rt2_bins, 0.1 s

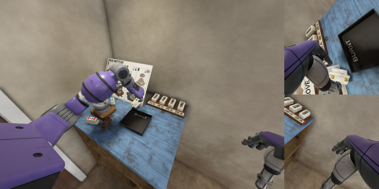R 434 -162 983, 0 0 -100, 100 0 0, 96, tips 15 -12 123, 21 106 124, 4 106 125, -13 107 122. L 553 331 925, 27 42 -87, -41 87 29, 33, tips 15 -12 125, 15 -78 125, 6 -44 73, -10 -40 65. Base. Head 31 35. Camera 175 46 1287, 70 43 -57, 52 -85 0

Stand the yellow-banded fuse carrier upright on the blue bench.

0 128 128 128 128 128 128 0 128 128 128 128 128 128 128 128 128 128 128 128 129 127 125 138 125 119 158 128 128 128 128 128 128 128 128 128 128 128 128 128 128 128 128 128
